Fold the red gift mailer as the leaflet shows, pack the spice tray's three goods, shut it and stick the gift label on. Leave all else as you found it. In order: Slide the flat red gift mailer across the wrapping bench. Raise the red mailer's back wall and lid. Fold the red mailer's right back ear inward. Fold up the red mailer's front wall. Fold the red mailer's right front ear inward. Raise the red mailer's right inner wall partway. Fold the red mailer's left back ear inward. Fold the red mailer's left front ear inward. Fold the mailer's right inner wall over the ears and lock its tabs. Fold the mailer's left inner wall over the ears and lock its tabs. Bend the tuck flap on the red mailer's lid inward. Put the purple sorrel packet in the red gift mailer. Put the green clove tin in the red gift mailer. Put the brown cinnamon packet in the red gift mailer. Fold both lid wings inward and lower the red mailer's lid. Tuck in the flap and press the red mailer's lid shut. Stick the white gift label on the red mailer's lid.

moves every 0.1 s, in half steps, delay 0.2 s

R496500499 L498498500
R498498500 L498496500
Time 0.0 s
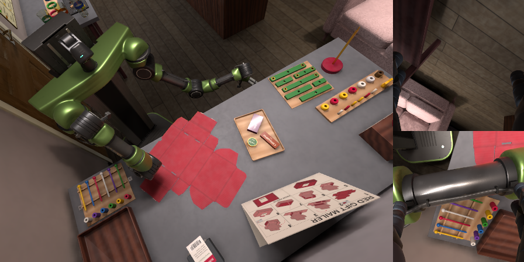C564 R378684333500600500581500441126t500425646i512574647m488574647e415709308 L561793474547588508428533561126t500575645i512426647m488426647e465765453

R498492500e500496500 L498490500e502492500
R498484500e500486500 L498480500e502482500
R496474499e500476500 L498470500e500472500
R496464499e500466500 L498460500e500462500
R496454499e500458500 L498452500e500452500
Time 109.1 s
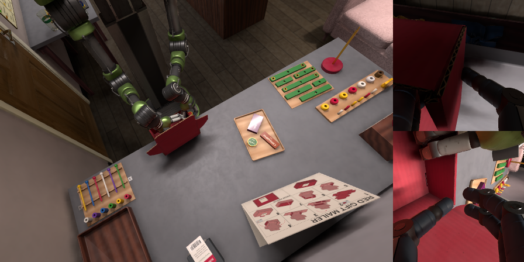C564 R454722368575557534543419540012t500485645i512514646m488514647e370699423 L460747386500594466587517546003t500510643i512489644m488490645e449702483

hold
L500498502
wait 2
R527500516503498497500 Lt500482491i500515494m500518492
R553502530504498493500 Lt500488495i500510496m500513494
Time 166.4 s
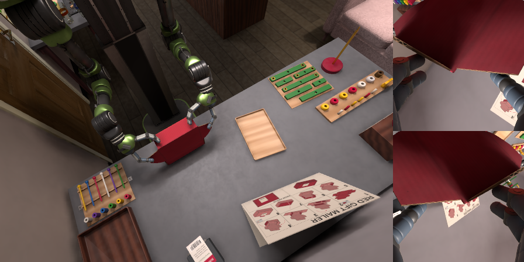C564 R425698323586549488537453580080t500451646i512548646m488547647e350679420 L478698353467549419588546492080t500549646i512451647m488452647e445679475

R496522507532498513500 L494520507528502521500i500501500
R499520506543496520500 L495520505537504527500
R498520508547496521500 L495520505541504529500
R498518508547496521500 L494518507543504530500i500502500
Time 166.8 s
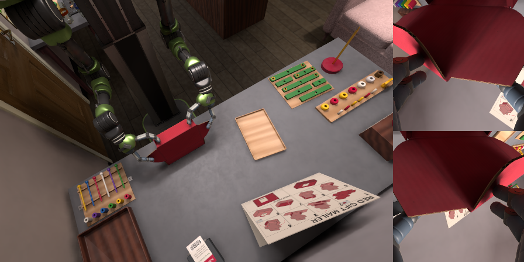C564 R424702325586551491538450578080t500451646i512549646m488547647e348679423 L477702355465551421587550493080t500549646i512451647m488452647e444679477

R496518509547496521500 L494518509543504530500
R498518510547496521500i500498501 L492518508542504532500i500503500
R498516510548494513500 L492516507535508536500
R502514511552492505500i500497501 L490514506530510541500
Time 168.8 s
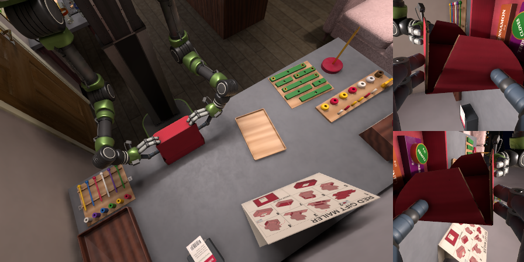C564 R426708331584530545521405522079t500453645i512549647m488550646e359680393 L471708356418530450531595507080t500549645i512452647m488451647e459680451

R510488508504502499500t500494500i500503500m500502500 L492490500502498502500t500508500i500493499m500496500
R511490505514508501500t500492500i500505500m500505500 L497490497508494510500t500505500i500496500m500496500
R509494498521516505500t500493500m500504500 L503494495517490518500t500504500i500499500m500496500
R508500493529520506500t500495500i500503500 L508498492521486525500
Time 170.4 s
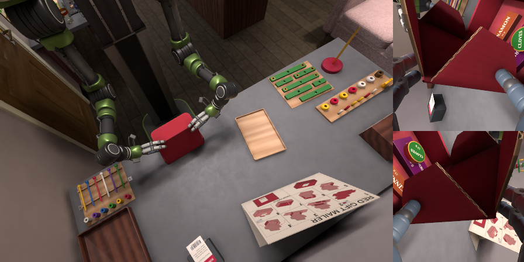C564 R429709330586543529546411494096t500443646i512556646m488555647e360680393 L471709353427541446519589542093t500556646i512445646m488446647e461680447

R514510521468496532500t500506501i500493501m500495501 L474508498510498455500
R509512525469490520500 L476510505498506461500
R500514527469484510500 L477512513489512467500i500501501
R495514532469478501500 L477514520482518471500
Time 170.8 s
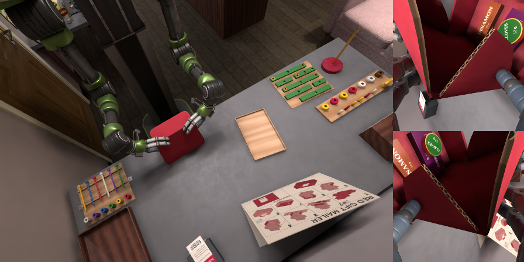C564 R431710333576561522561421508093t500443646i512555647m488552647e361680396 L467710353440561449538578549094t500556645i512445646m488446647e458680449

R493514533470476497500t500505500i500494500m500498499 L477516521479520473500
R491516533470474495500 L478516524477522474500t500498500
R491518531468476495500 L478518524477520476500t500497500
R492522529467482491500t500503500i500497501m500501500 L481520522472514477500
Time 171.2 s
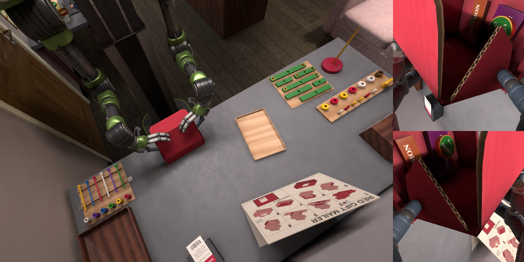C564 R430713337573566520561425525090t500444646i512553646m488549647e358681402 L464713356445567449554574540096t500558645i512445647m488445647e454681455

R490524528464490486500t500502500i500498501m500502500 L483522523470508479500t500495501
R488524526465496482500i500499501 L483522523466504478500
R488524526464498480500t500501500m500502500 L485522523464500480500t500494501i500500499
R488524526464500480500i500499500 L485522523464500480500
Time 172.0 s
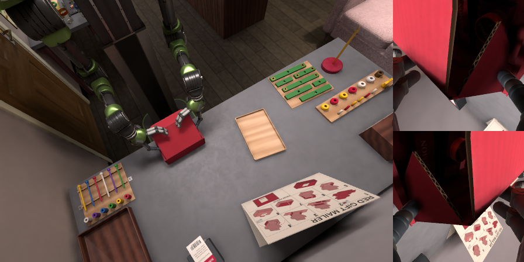C564 R427720344579561505549432555092t500443645i512553646m488551647e345679422 L460720362456561434572568515098t500558645i512443646m488444647e447679477

R472554526475500538500i500508500 L492552537519500461500i500497500
R473570529478500534500i500506500 L489568539518500465500t500503500
R481554522482500527500 L492554527515500470500
R493498503485500519500 L501498506511500478500t500501499
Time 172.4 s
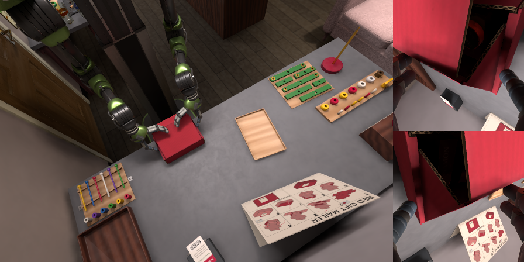C564 R423725346568573496558449563107t500437645i512562646m488561647e340677425 L460725367469573439584551518107t500562646i512437646m488438647e448678483

R505446485491500514500 L511446486508500483500i500501501
R517422471494500509500 L518422473i500502501
R520422464i500499500 L520422465
R522432464i500498500 L520432464
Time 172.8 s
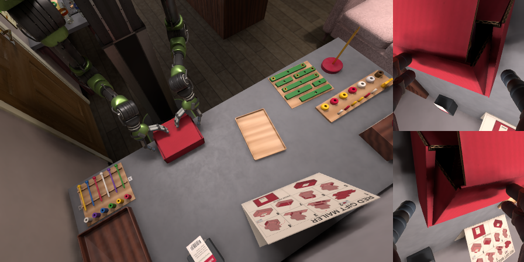C564 R422726347560579491563460567109t500437645i512565646m488562647e337677424 L460726368478580443590539521108t500563646i512437646m488438647e451678483

R523438462 L521438460i500501500
R524444458 L524444458
R527450453i500499500 L527450453
R530452449 L529452451
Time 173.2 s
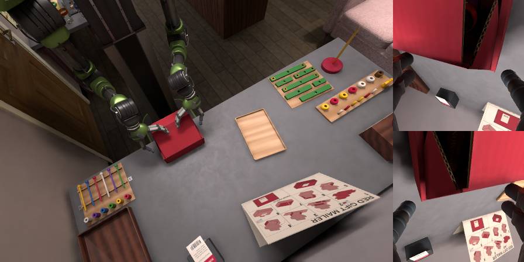C564 R425715341559580490564462567108t500437645i512563646m488562647e342679419 L463715362479580444590538521107t500563645i512438647m488438647e451679475

R526460455 L526460455
R517472469 L519472469
hold
hold
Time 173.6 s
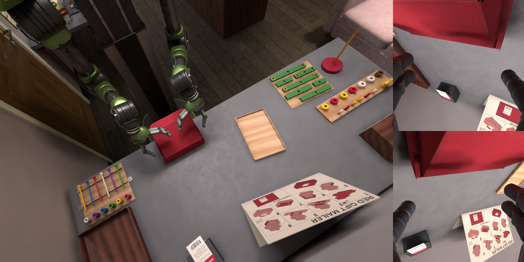C564 R429708333559580490563461567108t500437645i512562646m488562647e350680412 L468708355479580444590538521107t500563645i512438647m488438647e452681466

L500496502500500500500
hold
R500498500
R495500505500506498500t500507500i500492500m500494499 L500500498500502502500t500493500i500506500m500506500
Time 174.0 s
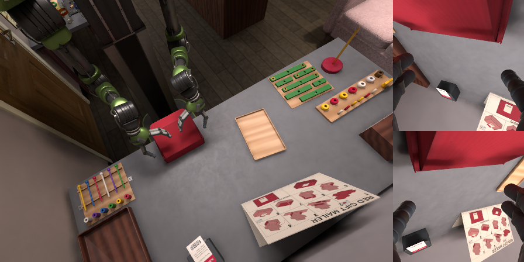C564 R430707332559580490563461567108t500437645i512562646m488562647e352681410 L468707354479580444590538521107t500563645i512438647m488438647e452681463

R484502519504518491500t500512500i500487500m500489499 L504502491499508504500t500488500i500511500m500511500
R470506534508532483500t500512500i500487500m500489500 L506502481500514508500t500488500i500512500m500511500
R461508547509540477500t500512500i500487500m500487500 L506506473500520510500t500497500i500502500m500502500
R456508552510546475500t500512500i500488500m500487500 L501508466499526514500t500487500i500510500m500510500
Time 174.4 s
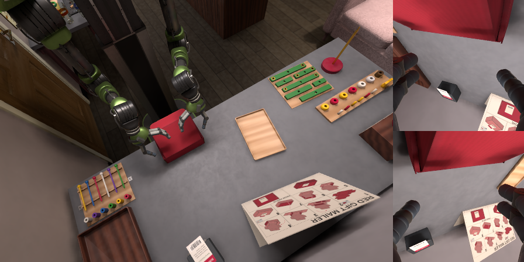C564 R429707333560579488566460564092t500445645i512553646m488554646e351681410 L469707353477580445590539519092t500555645i512446647m488445647e452681462

R456508552511548476500t500503500i500497500m500497500 L496514464498528516500t500497500i500503500m500504500
R458508552511548476500t500514499i500490500m500490500 L487516464498530516500t500488500i500509500m500509500
R460508553511548476500t500504500i500496500m500496500 L480520471500530516500t500503500i500499500m500499500
R462508553511548476500t500513498i500490499m500489499 L475522476500530516500m500499500
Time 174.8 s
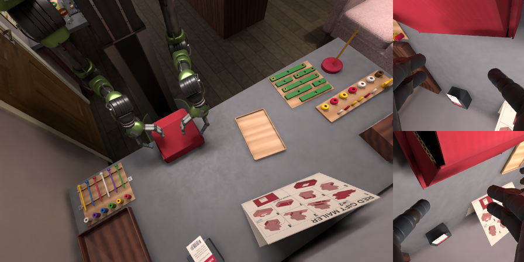C564 R423709340566572477573448545071t500455645i512543646m488544646e342678420 L469709348464578448589546508076t500546646i512453647m488453647e453681457

R464506553511548476500t500498500i500501500m500499500 L469522481500530516500t500506500
R464506553511548476500i500502500m500501500 L467522482498530516500
R466506554510548474500t500495501 L465524484498530516500
R467508556510548474500 L467524482498530518500
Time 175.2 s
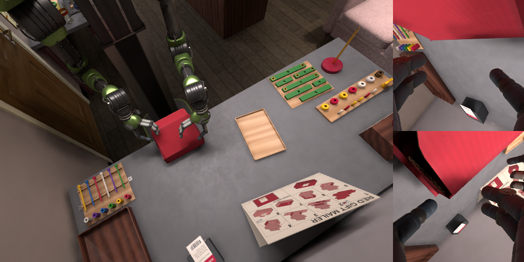C564 R417710348567565464574436522056t500463645i512537646m488536646e331674428 L465712344450574456584553494079t500548646i512452647m488453647e455681451

R473510558510548474500 L467524482500530518500
R479514559511546476500 L467522482500530518500
R489518561511546476500 L467522482498530516500
R495522560511548476500 L467524482498530516500
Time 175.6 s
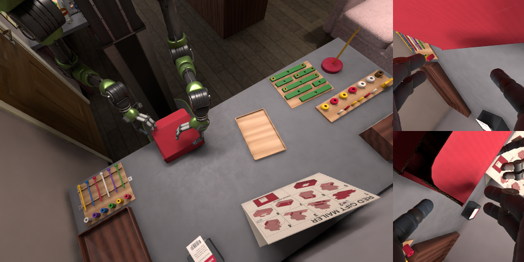C564 R413711356564559451567426500062t500460645i512539646m488538646e319669431 L459716341437569464577561481079t500549646i512452647m488453647e456680447

R503524562512548474500 L469526481498530516500
R507524559512548474500 L469526481500530516500
R516526559512548474500 L470524479500530516500
R523526554511548476500 L469524481500530516500
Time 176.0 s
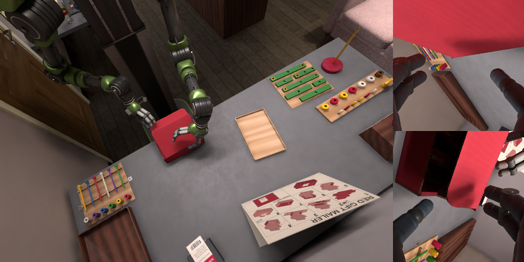C564 R412714364558554439555419480062t500460645i512539646m488538646e307665421 L454720338426563475567567469079t500549646i512452647m488453647e458679441

R534526551511548476500 L471524481498528516500
R541526544511546478500 L475522484499526514500
R547526537509538479500 L480516487499520512500
R543528528505528485500 L483514494500516508500
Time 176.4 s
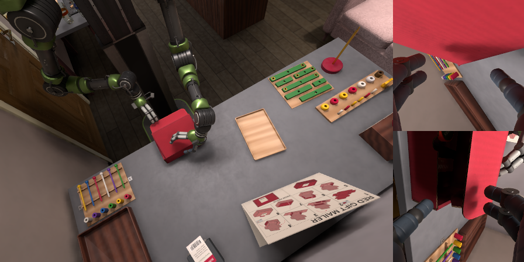C564 R415718372548551429537414464062t500460645i512539646m488538646e308668405 L449724335418556488555573459079t500549646i512452647m488453647e460677433

R529540517 L485516503
R517552506 L487520512
R508558500 L487522520
R506556491 L489520520
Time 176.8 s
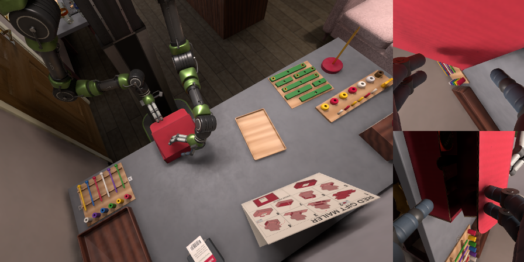C564 R421723376541550423524413457062t500460645i512539646m488539646e317672400 L446726334415552495548575455079t500549646i512452647m488453647e462675428

R511548480 L493514515
R517538471
R520526464i500499501m500499501
R518518465502500500500 L499502506498502498500
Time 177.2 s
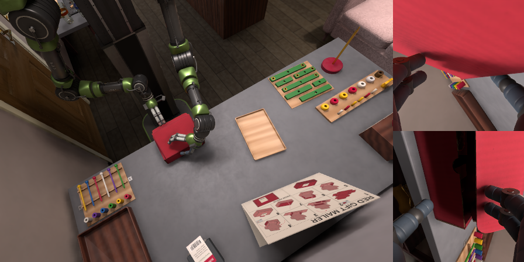C564 R423731374541549423523413456063t500460645i512540646m488540646e319673401 L445729337415552495548575455080t500549646i512452647m488453647e461676430

R513516476 L496502507493506492500
R504520491 L494504509488508487500
R500520502 L494504511485510482500
R496518509m500501500 L494506511484510478500
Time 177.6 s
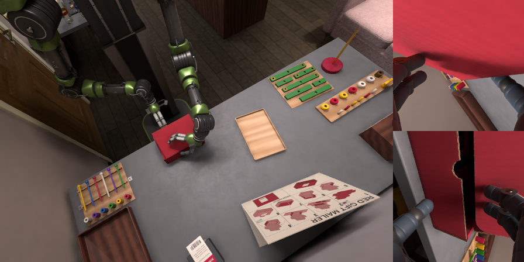C564 R425735369541550424523413456061t500460645i512538647m488538647e322674405 L445730337416553495549573453080t500549646i512452647m488453647e461676430

R493516515i500502500m500502500 L493508513482512478500
R492512517 L494508511484510480500
Ri500503500m500503500
Ri500504500m500504500 L496504507494504490500
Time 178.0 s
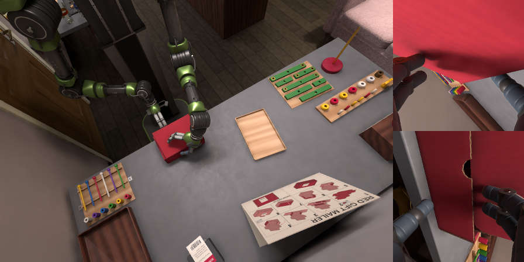C564 R425738370541550424524413456060t500460645i512536647m488537647e322675405 L444731338421561495553564445080t500549646i512452647m488453647e459677434

L499504506497502495500
Ri500505500m500505500
hold
Li500501500
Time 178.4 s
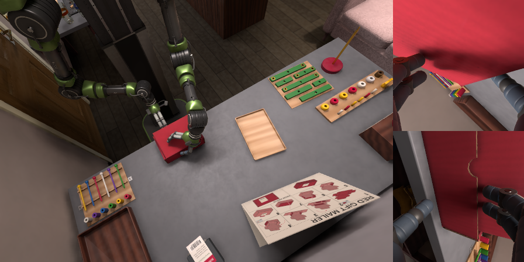C564 R424739371541550424524414456061t500460645i512538646m488538646e322674404 L444731338424565494555560441080t500549646i512452647m488453647e458678436

R494494507i500505500 L499502506497500497500
R482488525m500504500 L498504508489500494500
R459478536m500504500 L496506507482502490500
R426468531i500501500m500501500 L496508507474502486500
R405460514t500507500i500493500m500493500 L496508507471500483500
R403452493498498500500t500512500i500488500m500488500 L496510507467500482500
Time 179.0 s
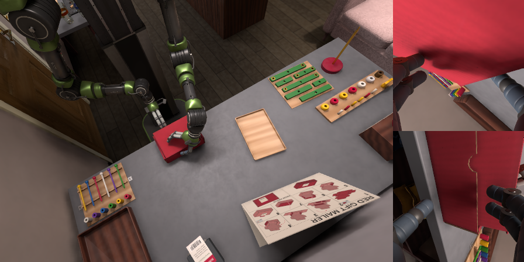C564 R421737375541550424523414456065t500460645i512542647m488542647e320674402 L444731339426566491556555439080t500549646i512451646m488453647e457678438

R414444473t500512500i500488500m500488500 L496510509464500480500i500503500
R425432451496498499500t500512500i500488500m500488500 L496510507465500482500
R439428431497498497500t500512500i500488500m500488500 L499510506467500482500
R471438418497496497500t500505500i500488500m500489500 L499506506474500486500i500503501
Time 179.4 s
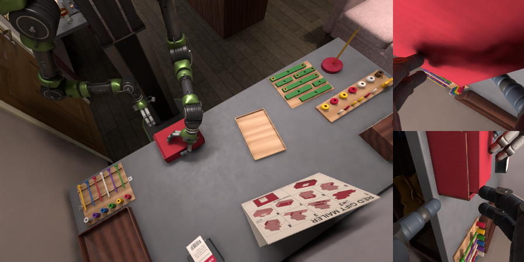C564 R407730373542550424524413456043t500471645i512531647m488531647e307666398 L443733339432570480560539431080t500549646i512451646m488453647e455680446

R502450408497496497500t500505500i500495500m500495500 L499506506478500489500
R531462398494496499500t500501500 L499504504485500493500i500504501
R551466382494496499500t500507498i500497499m500497499
R562470370494496499500t500501500i500497500m500498500 L502498500
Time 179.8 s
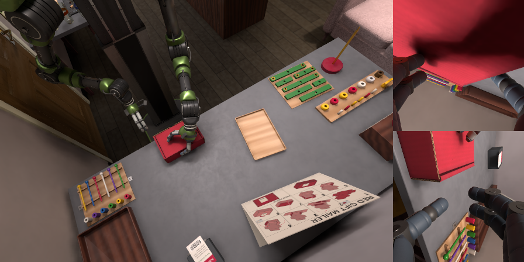C564 R402721361544549424523413457024t500479646i512520647m488520647e301661420 L443733340437572471563525426080t500549646i512451646m488453647e454681453

R567470363497496497500t500505499i500495499m500496499 L502480498
R570470362497496497500t500498501i500499500m500499500 L503460495
R569470364497496497500 L504442493497500497500
R569468366495496497500 L505438495t500492500i500507500m500508500
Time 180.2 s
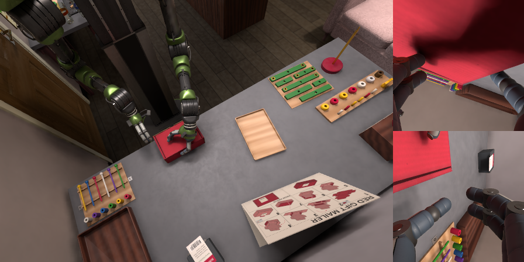C564 R412716342546546424523411460017t500483645i512517646m488518646e321670432 L443732339437572469563523426079t500549646i512453647m488453647e453681454

R569468366495496497500 L510440502t500488500i500511500m500512500
R569468366495496497500 L515440514500498500500t500488500i500511500m500512500
R569470366496496499500 L523438526503496503500t500488500i500512500m500512500
R571470366496496499500 L530438539508488508500t500488500i500512500m500512500
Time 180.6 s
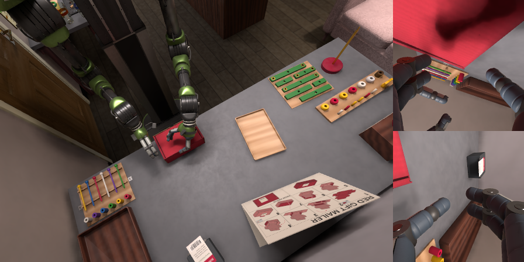C564 R421712323548544424523410462019t500481645i512518646m488518646e340678422 L444724339438572469563522426067t500543646i512459647m488458647e453681454

R570468368496496499500 L535440553515476514500t500488500i500513500m500512500
R570468368497496497500 L540448562520468519500t500487500i500513500m500513500
R570468368497496497500 L540454568524462522500t500495499i500504499m500504499
R568468368497494497500 L541460573523460524500t500485495i500512496m500512496
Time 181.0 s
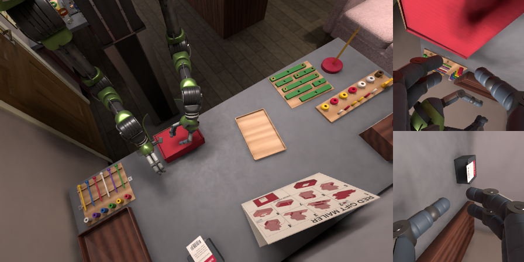C564 R434707300550542424523409465019t500481646i512518646m488518646e355681406 L449714344438571467568528432036t500527646i512475647m488474647e453681457

R569468366 L541462573525458524500t500497499i500503499m500503499
R567468372497496497500 L541464573525458524500t500488496i500510497m500510497
R564470379497496497500 L541464575525458524500t500503503i500498502m500499502
R554474393 L541462575525460524500t500497500i500503500m500502500
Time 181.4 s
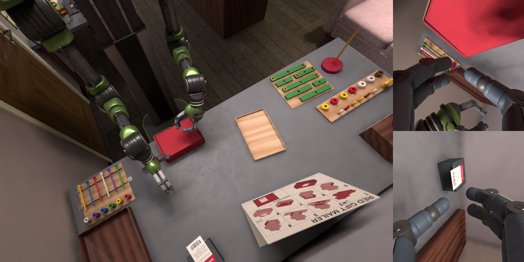C564 R445703279553540425523408467019t500481646i512518646m488518646e368679388 L456708355436567462576544452016t500516643i512484645m488483645e451681464

R544478411496496499500 L541462575525460524500t500506503i500496502m500497502
R532484437 L541462575525460524500i500497501m500498501
R518488465 L541464575525458524500t500504501
R507494485 L539464572525460524500
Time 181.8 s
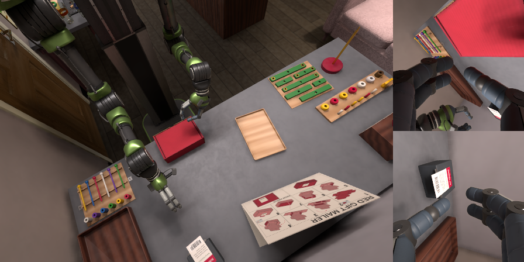C564 R453699263555538425522408469019t500481646i512518646m488518646e378672372 L462702366437565457577559476015t500517645i512485646m488484646e448680468

L536466567524462522500
L532470558520468519500
L526476549517474516500
L519482535512480511500
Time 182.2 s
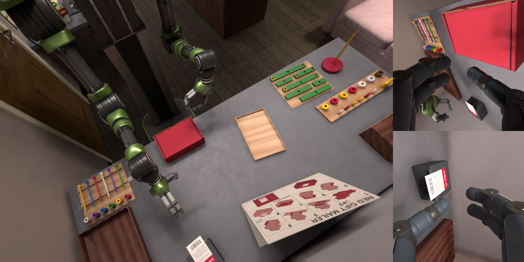C564 R455698260555538425522407470019t500481646i512518646m488518646e381670368 L468697376439563452572570500020t500519645i512482647m488482646e445680470

L511490523508488508500
L504494511
hold
hold
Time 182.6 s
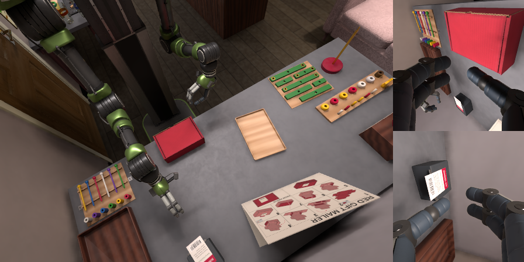C564 R455699260555538425523407470019t500481646i512518646m488518646e381670368 L472694381440562449566574512020t500519645i512482647m488482646e443680470

hold
B501500500
B508496500
B521490501
B533484502
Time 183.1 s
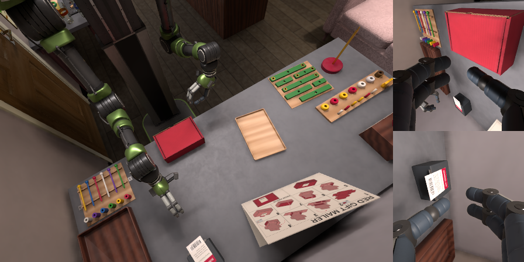C564 R455698260555538425522407470019t500481646i512518646m488518646e381670368 L472694382440562450566574513020t500519645i512482647m488482646e444680470

B539482503
B537483502
B529487501
B514493501
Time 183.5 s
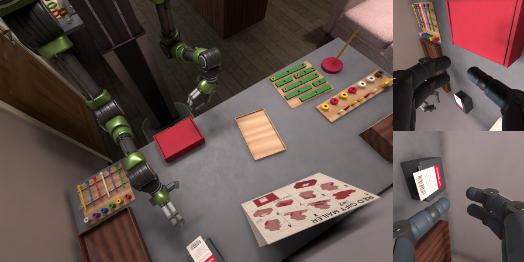C564 R457698248555537426523407470019t500481646i512518646m488518646e382670355 L473694370440562449566574513020t500519645i512482647m488482646e445680457

hold
hold
L499496512498500500500
L503502497
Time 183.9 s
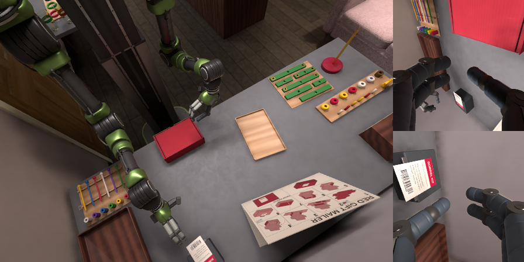C564 R458699238556538426523407470019t500481646i512518646m488518646e382670347 L474694360440562450566574514020t500519645i512482647m488482646e444680449

hold
hold
hold
hold
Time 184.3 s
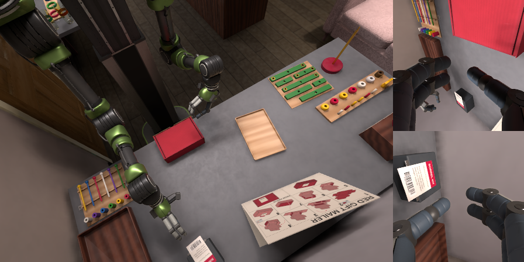C564 R458699240556538426523407470019t500481646i512518646m488518646e383670347 L474694362440562449566574513020t500519645i512482647m488482646e445680450

hold
hold
hold
hold
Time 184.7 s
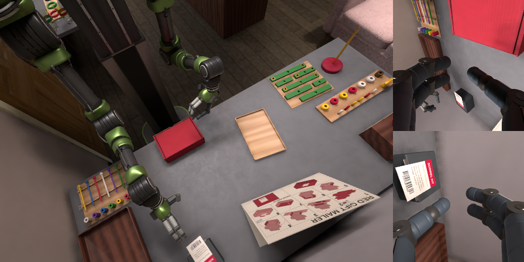C564 R458698239556538426523407470019t500481646i512518646m488518646e383670347 L474694362440562449566574513020t500519645i512482647m488482646e445680450

hold
hold
R497506503e500508498 L497506503e500508498
R497522503e500524498 L499522504e500524498
